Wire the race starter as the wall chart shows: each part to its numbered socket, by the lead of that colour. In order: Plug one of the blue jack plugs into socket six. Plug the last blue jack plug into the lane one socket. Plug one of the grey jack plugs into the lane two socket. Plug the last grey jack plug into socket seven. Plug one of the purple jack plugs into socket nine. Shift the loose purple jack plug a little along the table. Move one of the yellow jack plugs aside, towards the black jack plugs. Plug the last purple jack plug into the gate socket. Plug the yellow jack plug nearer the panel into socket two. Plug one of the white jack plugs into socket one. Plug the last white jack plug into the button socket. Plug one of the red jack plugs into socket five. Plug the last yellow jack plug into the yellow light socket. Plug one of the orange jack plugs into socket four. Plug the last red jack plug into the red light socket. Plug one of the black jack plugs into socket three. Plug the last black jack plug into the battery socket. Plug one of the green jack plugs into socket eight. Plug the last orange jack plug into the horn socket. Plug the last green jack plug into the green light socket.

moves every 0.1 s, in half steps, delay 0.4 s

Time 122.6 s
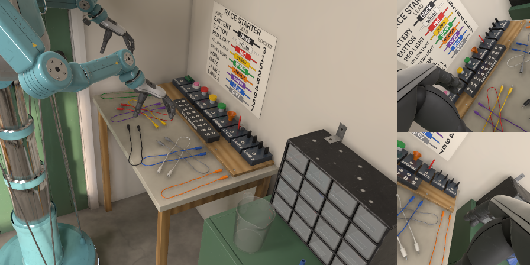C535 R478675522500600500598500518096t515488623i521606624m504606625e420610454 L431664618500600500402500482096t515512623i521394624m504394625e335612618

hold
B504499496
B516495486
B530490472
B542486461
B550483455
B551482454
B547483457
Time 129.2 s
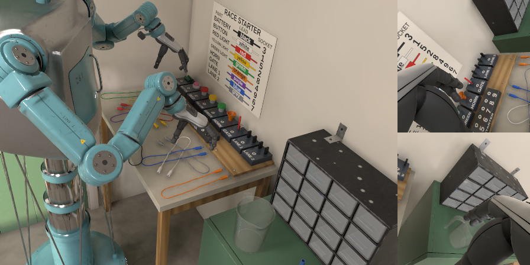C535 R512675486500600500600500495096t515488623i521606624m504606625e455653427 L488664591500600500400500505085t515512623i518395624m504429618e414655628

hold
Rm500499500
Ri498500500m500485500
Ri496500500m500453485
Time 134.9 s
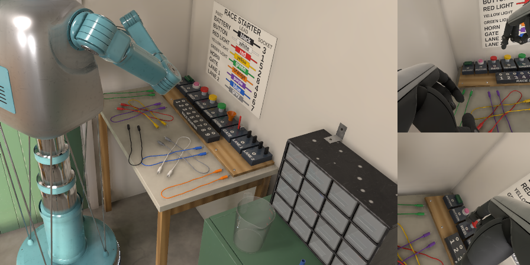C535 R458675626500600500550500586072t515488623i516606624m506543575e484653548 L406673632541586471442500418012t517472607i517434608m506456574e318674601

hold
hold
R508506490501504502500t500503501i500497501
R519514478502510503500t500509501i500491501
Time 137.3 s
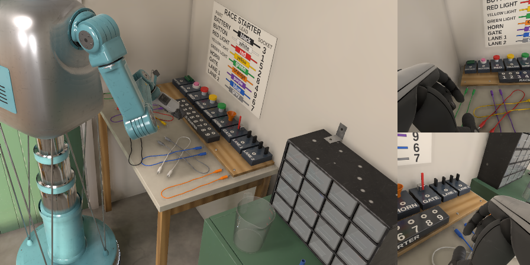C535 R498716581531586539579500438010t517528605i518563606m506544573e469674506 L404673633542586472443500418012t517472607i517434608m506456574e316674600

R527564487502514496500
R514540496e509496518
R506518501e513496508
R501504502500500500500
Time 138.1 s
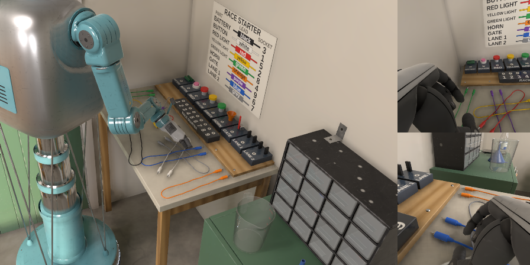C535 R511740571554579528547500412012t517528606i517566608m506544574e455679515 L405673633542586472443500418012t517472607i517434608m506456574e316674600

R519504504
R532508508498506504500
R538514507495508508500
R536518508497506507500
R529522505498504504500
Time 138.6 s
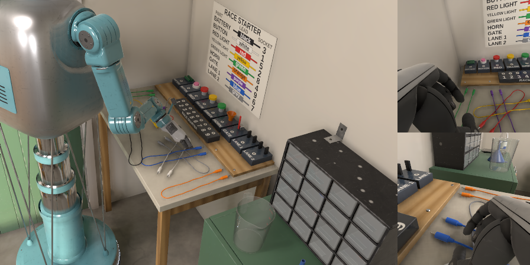C535 R513741571553580528546500411012t517528606i517566608m506544574e456679516 L404673632542586472443500418012t517472607i517434608m506456574e316674600

R518520502
R508516502
R503512501
R501510502
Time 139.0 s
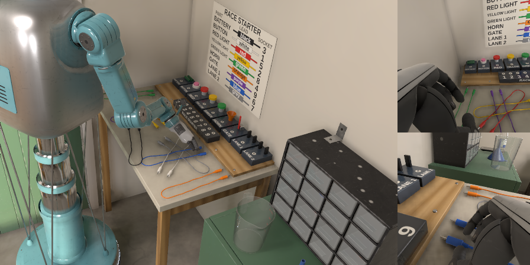C535 R520744572552582524542500409012t517528606i517566608m506544574e459678522 L405673633542586472443500418012t517472607i517434608m506456574e316674600

R500508500
hold
hold
hold
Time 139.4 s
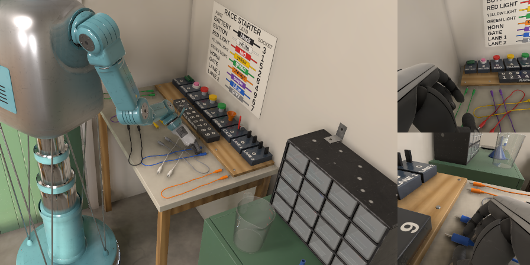C535 R522748573551583523541500409012t517528606i517566608m506544574e460677526 L405673633542586472443500418012t517472607i517434608m506456574e316674600

R501500497t500502500i500498500
Rt500501500
Rt501504499i501496498m500500498
Rt501508498i501493497m500500497
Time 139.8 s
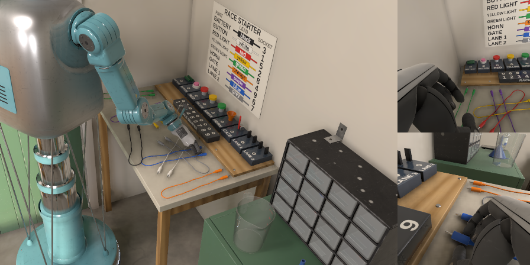C535 R522748573551583523541500409012t517528606i517566608m506544574e460677527 L405673633542586472443500418012t517472607i517434608m506456574e316674600

Rt501509497i501492497m500500497
Ri501494498m500500497
Rm500500497
Rt501504499i501496499m500500497
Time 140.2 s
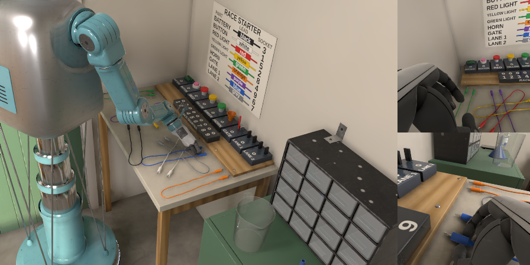C535 R522748572551583523541500409008t517531605i518563607m506544573e460677527 L405673633542586472443500418012t517472607i517434608m506456574e316674600

Rt501505499i501495499m500500497
Rt500506498i501494498m500500497
Rt500507497i501493497m500500497
Rm500500497
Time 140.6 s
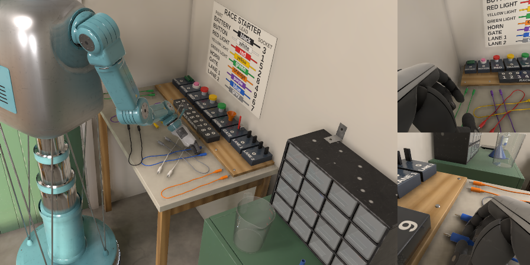C535 R522748572551583523541500409000t518536604i519559606m507544569e460677527 L405673633542586472443500418012t517472607i517434608m506456574e316674600

Rt501508497i501492497m500501498
Rm500501498
Rt501508496m500501499
hold
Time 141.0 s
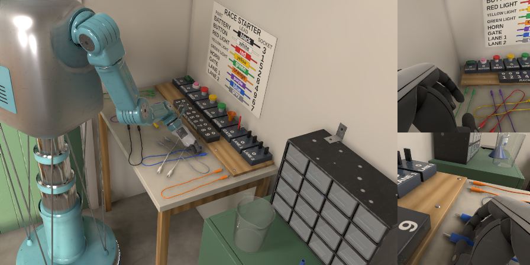C535 R522748572551583523541500409000t518536605i519558607m507544565e460677527 L405673633542586472443500418012t517472607i517434608m506456574e316674600

Ri502491495
R500494500
R501484502t501509496
R502466503
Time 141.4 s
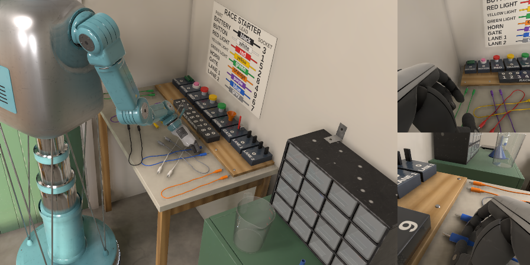C535 R522748572551583523541500409000t518536606i518558608m507545563e460677527 L405673633542586472443500418012t517472607i517434608m506456574e316674600

R503448508499498503500
R504440514495484510500
R508438519489466519500e533494462
R508440523483454525500e545486466
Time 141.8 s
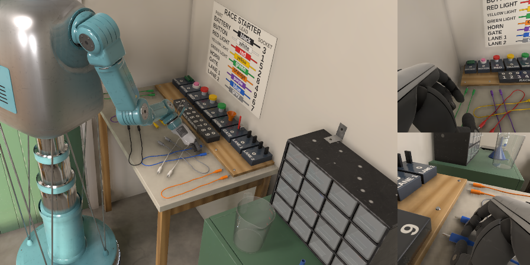C535 R522746573551583523541500409000t518536606i519558608m507545563e460677526 L405673633542586472443500418012t517472607i517434608m506456574e316674600

R509446528479450526500e548482478
R508452531474448526500
R509458532473446525500
R510462534471446521500
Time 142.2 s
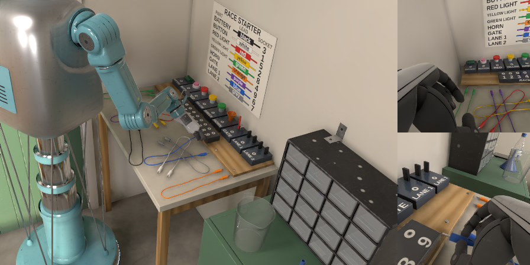C535 R523733576538589526556500417000t518536606i519558608m507545563e464677519 L404673633542586472443500418012t517472607i517434608m506456574e316674600

R507466533468446516500
R506470534465446513500
R506474534464446511500
R506476534465446508500
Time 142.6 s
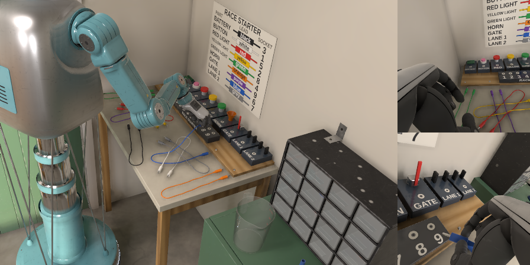C535 R523723582512598517584499445000t518537606i519558608m507545563e474672517 L405673633542586472443500418012t517472607i517434608m506456574e316674600

R503478534464446504500
R501482535464446500500
R500486536463446495500
R499488534466448491500e514478529
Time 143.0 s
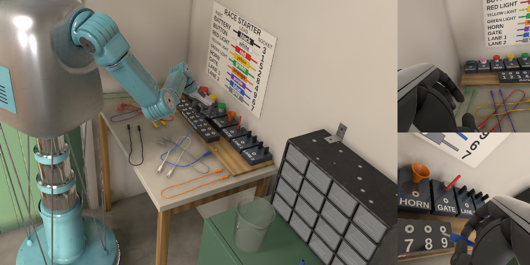C535 R524717589500600493599499483000t518536606i519558608m507545563e482667523 L405673633542586472443500418012t517472607i517434608m506456574e316674600

R497490533468448487500
R499492532469446485500
R496496531469446482500
R495500529471448478500
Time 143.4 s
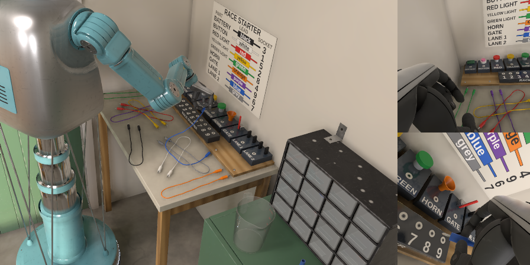C535 R525713595510594468597498524000t518536606i519558608m507545563e486662531 L405673633542586472443500418012t517472607i517434608m506456574e316674600

R495504529475446476500
R497508528478446474500
R497512525480446473500
R498520523483448470500
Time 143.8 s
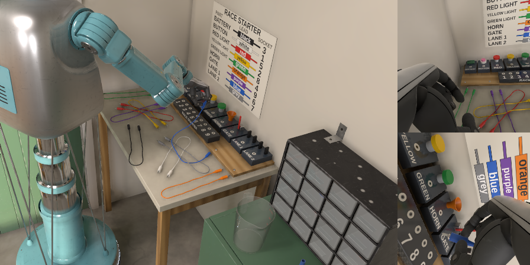C535 R525711602537582456579497561000t518536606i519558608m507545563e487659536 L405673633542586472443500418012t517472607i517434608m506456574e316674600

R499528520488450470500
R496540517492462477500
R499548513496476486500
R499542510498488494500e485506517
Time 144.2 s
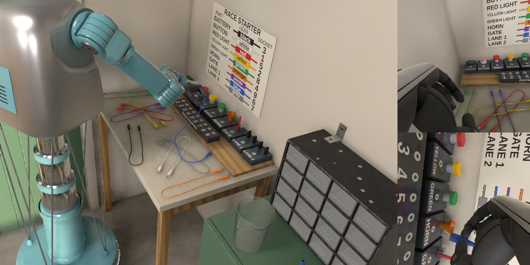C535 R526713608569563465548497588000t518536606i519558608m507545563e488658535 L405673633542586472443500418012t517472607i517434608m506456574e316674600

R501530504
R499516503
hold
hold
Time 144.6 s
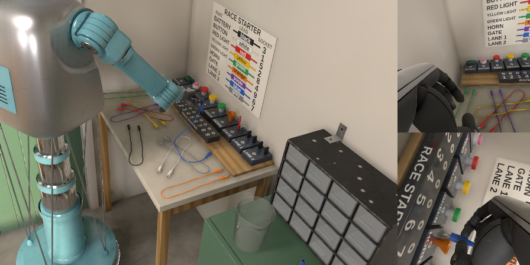C535 R526721612584550480525497597000t518536606i519558608m507545563e486660534 L405673633542586472443500418012t517472607i517434608m506456574e316674600

R500500500
Rt502509495
R502502499t502511494i502489494
R502506499503500501500t502512494
R501510497i501488493
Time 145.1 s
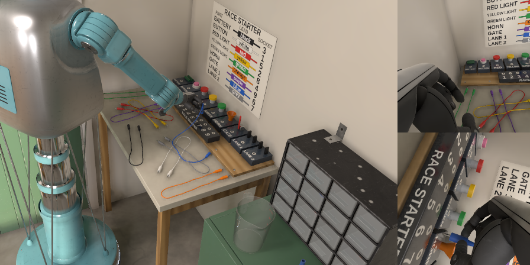C535 R526724613585550481524496597000t518536606i519558608m507545563e484661536 L405673633542586472443500418012t517472607i517434608m506456574e316674600

R501512497504500502500
R502514499
R502514499
R500512500
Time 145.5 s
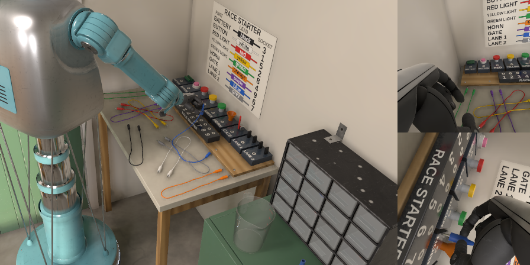C535 R526725612584550482524495597000t518537606i521558608m507545563e484661536 L405673633542586472443500418012t517472607i517434608m506456574e316674600

R502508499
R502506499
R500508500
R498508501
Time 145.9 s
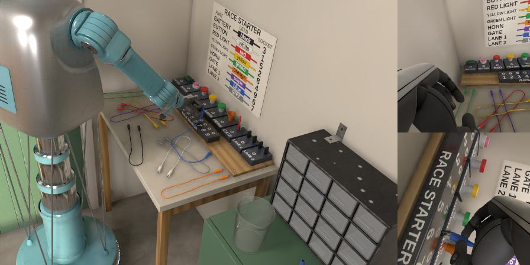C535 R527728612584551482524494597000t518537606i518558608m507545563e483662537 L405673633542586472443500418012t517472607i517434608m506456574e316674600

R497508499
R499512498
R500512500
R500510500
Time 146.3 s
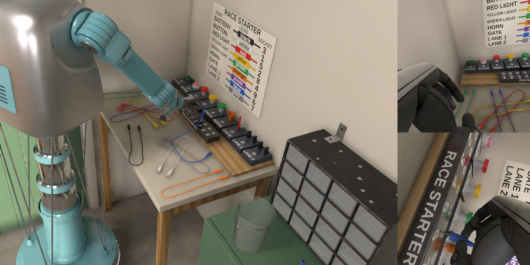C535 R527729612584551482524494597000t518537606i518558608m507545563e482662538 L405673632542586472443500418012t517472607i517434608m506456574e316674600

hold
hold
R497508499
R496514498t503514492i503486491
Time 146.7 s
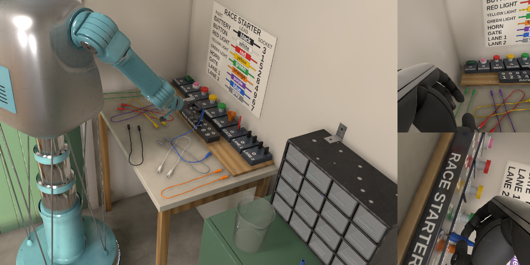C535 R526731612584551482524494597000t518537606i518558608m507545563e481663538 L404673632542586472443500418012t517472607i517434608m506456574e316674600

R496516498
R498518497
R498520497t503514492
R497522495i503485490
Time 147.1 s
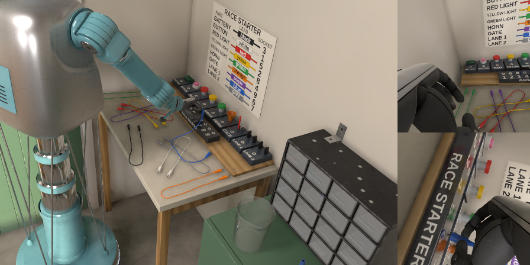C535 R526732612584551482524494597000t517537606i518558608m507545563e480663538 L404673632542586472443500418012t517472607i517434608m506456574e316674600

R497522495498500501500
R497518495
R496518493
R497516495
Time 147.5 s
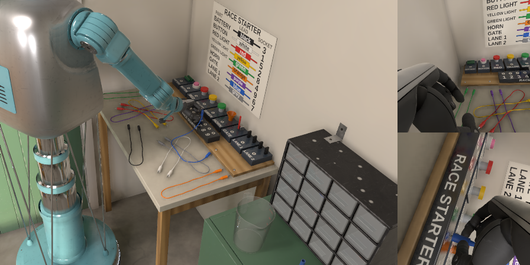C535 R526733612584551482524494597000t516537606i518558608m507545563e479663539 L404673632542586472443500418012t517472607i517434608m506456574e316674600

R498508497
R498500501
R498498501
hold
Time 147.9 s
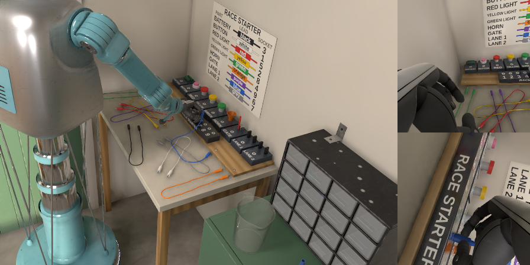C535 R526734612584551482524493597000t516538605i519559608m507545563e478664540 L404673632542586472443500418012t517472607i517434608m506456574e316674600

hold
Rt502511494i501488493
Rt501504498i500496498
Rt500499500i501500500
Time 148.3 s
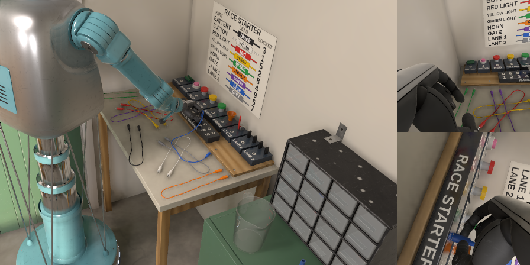C535 R526734612584551482524494597000t516537606i520558608m507545563e479664540 L405673633542586472443500418012t517472607i517434608m506456574e316674600

Ri501502500
Rt500498500i500502500
Rt500497500i500503500
Rt501494501i500506500m500500502
Rt501493500i499506499m500499506
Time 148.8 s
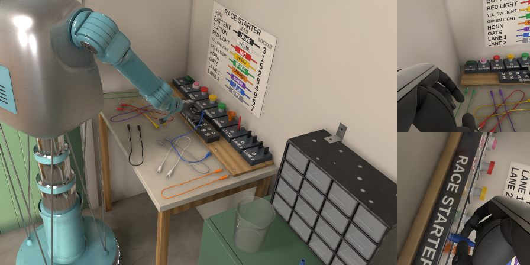C535 R526733612584551482524494597000t516536606i519559608m507545563e479664540 L405673633542586472443500418012t517472607i517434608m506456574e316674600

Rt501495500m500498507
Ri499501500m500499507
Ri499500500m500500505
R496496501m500501504
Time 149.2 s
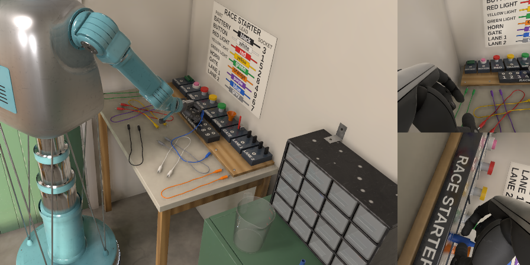C535 R526734612584551482524494597008t516532606i519564608m507545564e479664540 L405673633542586472443500418012t517472607i517434608m506456574e316674600

R488490503
R479478504
R474462505
R479446504
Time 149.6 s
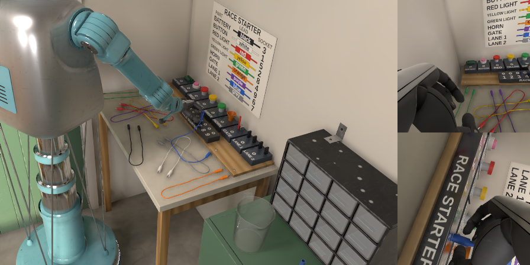C535 R526733612584551482524494597012t517528606i518566608m507543572e479664540 L405673633542586472443500418012t517472607i517434608m506456574e316674600

R488434500499504503500e533482481
R498442489504518514500e530482488
R505456478509536525500
R506470465512546533500
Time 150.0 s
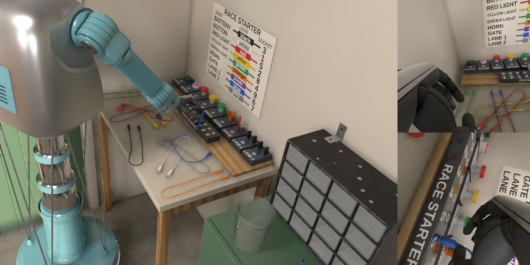C535 R521727613584551482524494597012t517528606i518566608m507544574e481663537 L405673633542586472443500418012t517472607i517434608m506456574e316674600

R508482454517550537500
R511490447523552535500
R511494443526554533500
R510498439527554530500
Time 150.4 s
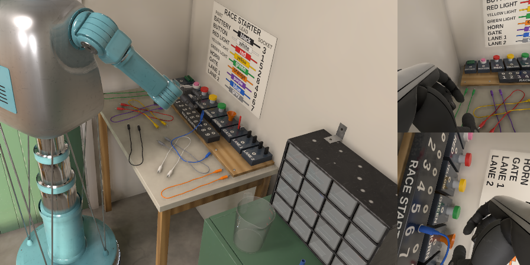C535 R521716609572563471542494591012t517528606i518566608m507544574e486660534 L405673633542586472443500418012t517472607i517434608m506456574e316674600

R509500437530552528500
R511504436534552523500e510500441
R511506433536552519500
R509510430537552516500
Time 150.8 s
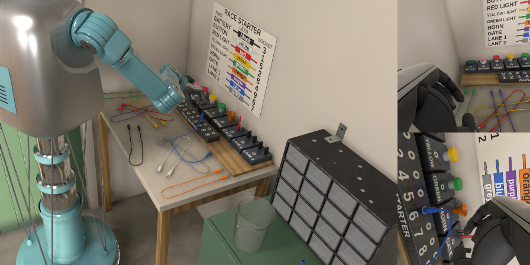C535 R521715597538584462574496567012t517528606i518566608m507544574e488660528 L405673633542586472443500418012t517472607i517434608m506456574e316674600

R506514429539552513500
R507516431542552509500
R506520429543552503500
R505526430542552499500
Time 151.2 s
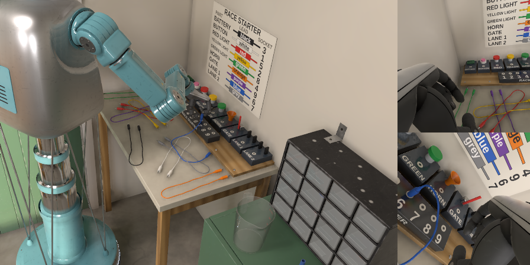C535 R522716583510597477595498532012t517528606i518566608m507544574e490661515 L405673633542586472443500418012t517472607i517434608m506456574e316674600

R503530431543552496500
R502538434541552490500
R505548437539550487500e442520454
R507560448532544486500e444524477
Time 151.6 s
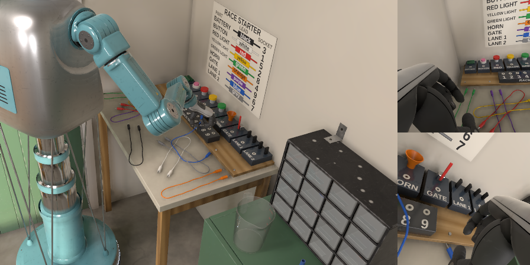C535 R523720569502600507600499493012t517528606i518566608m507544574e486662498 L405673633542586472443500418012t517472607i517434608m506456574e316674600

R507568460523534487500e448528498
R505560478513518491500e466522510
R502542496505506497500
R502520503
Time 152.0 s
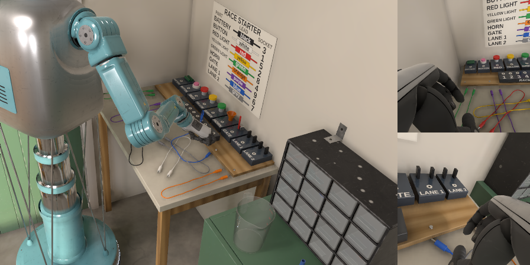C535 R525729556516593533590500457012t517528606i518566608m507544574e475665484 L404673632542586472443500418012t517472607i517434608m506456574e316674600

R501506502
hold
hold
R504502507502498499500
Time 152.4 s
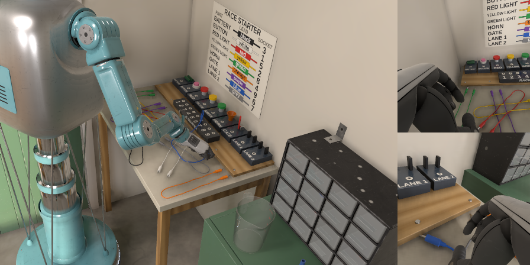C535 R526740553525589539584500446012t517528606i518566608m507544574e468669485 L405673633542586472443500418012t517472607i517434608m506456574e316674600

R510506515507498496500
R516512525513494491500
R518516531518492488500
R517522530515494490500
R512526526509496496500
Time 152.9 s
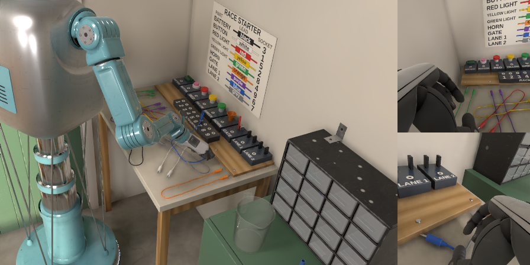C535 R527740553525589539585500447012t517528606i518566608m507544574e468670486 L405673633542586472443500418012t517472607i517434608m506456574e316674600

R509522518
R505516508502500499500
R501512502
R500510500
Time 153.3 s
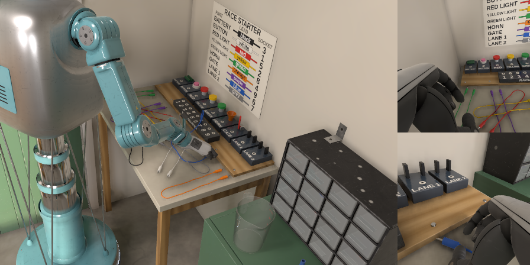C535 R531744560529582550587500450012t517528606i518566608m507544574e467672490 L405673632542586472443500418012t517472607i517434608m506456574e316674600

R500506500
hold
hold
R500504500t500499501m499499501
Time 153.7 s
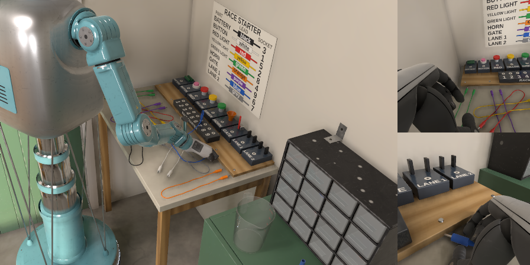C535 R532748562529581551587500451012t517528606i518566608m507544574e466673495 L405673633542586472443500418012t517472607i517434608m506456574e316674600

R500506500
hold
R500506500
hold
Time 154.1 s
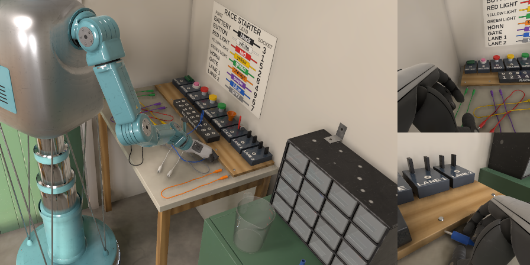C535 R532748562529581551587500451012t517528606i518566608m507544574e466674495 L405673633542586472443500418012t517472607i517434608m506456574e316674600

hold
Ri499500501
Rm501501500
R500502500
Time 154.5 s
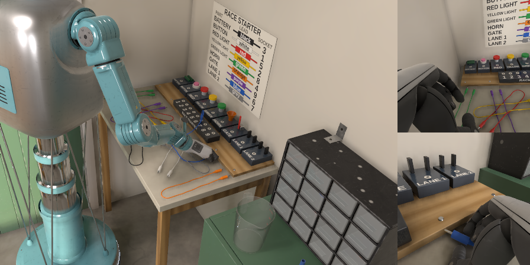C535 R532748562529581552587500451011t518528606i518566607m506543575e466674495 L404673632542586472443500418012t517472607i517434608m506456574e316674600

Rt500501500i500499500
R502502499t500504499i501496499m500500498
R503502498t500508497i501493497m500500497
Rt501509496i502492496m500500497
Rt501508497i501493497m500500497
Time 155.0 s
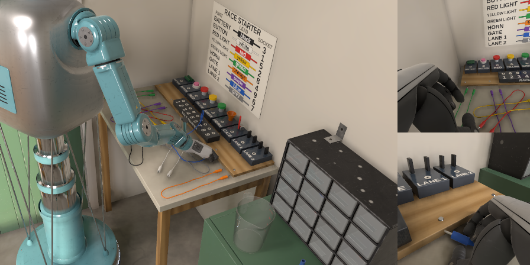C535 R532748562529581551587500451012t518528606i517566608m506544574e466674495 L404673633542586472443500418012t517472607i517434608m506456574e316674600

R500500500m500500497
Rt500502500i500498500m500500497
Rt500500501i500500501m500500497
Rt500501501i500498501m500500497
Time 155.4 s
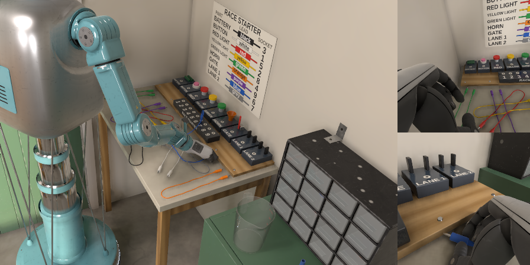C535 R532749562529581551587500451002t518535604i519559605m507544571e466674495 L405673633542586472443500418012t517472607i517434608m506456574e316674600

R500500500t500502500m500500497
R500492500i500497500m500500497
R501480502t500504499i500496499
R506462501t500502500i500498499m500501498e517488479
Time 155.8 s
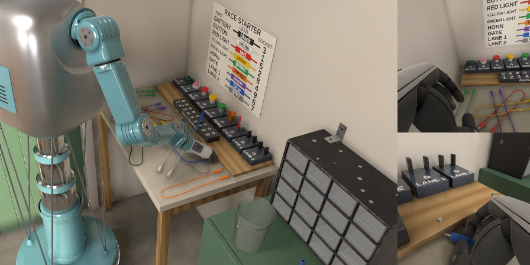C535 R532748562529581551587500451000t518536604i519559606m507544568e466674495 L405673633542586472443500418012t517472607i517434608m506456574e316674600

R512444504498496501500t501504499i501497498
R522430507485482507500
R529422512472466511500
R534424516464456514500t500504498i500496498
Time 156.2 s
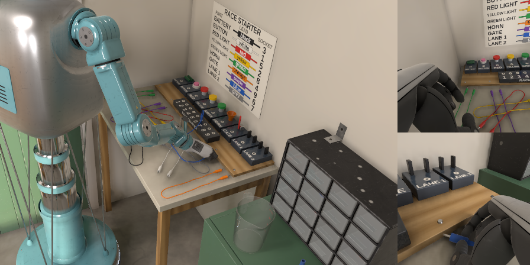C535 R532746562529581551587500451000t518536605i518558607m507544564e466673494 L405673633542586472443500418012t517472607i517434608m506456574e316674600

R537432516458452513500t500505498i500495498e595424503
R538440518456450509500t500506497i501494497e586428518
R538448518456450505500t500507497i501493497
R537454516455450501500t501508496i502492496
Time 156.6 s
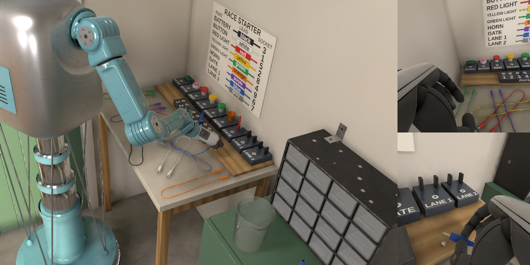C535 R536732563519587546593499462000t518536606i519558607m507545563e477666488 L405673633542586472443500418012t517472607i517434608m506456574e316674601

R535458518455450496500t501507497i501493497
R534464519456452491500t501504498i501496498
R534468519458450487500t500503498
R531474518459450484500
